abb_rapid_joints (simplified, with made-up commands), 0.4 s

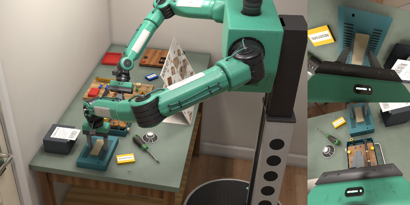R joints 83 29 -119 87 132 -21 118, 616 -23 102, 9 70 -71, 99 -12 0, 0. L joints 75 30 -104 73 83 -66 -50, 667 206 45, 0 1 -100, 99 -11 0, 60. Torso joints 764. Base. Camera 278 1639 1245, 8 -83 -55, -100 -10 0
T_ROB_R: MoveAbsJ [83.1,29.4,-118.8,87.1,131.8,-21.2,118.5], v10, fine, tool0;
T_ROB_R: g_MoveTo 0.0;
T_ROB_L: MoveAbsJ [75.1,30.0,-103.7,72.7,82.8,-66.2,-50.2], v10, fine, tool0;
T_ROB_L: g_MoveTo 60.3;
Set_torso [764.1];
Set_base [0.0,0.0,0.0];

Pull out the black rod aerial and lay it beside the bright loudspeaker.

T_ROB_R: g_MoveTo 0.3;
T_ROB_L: MoveAbsJ [76.9,31.0,-102.8,75.2,83.3,-68.5,-49.3], v80, fine, tool0;
T_ROB_L: g_MoveTo 21.3;
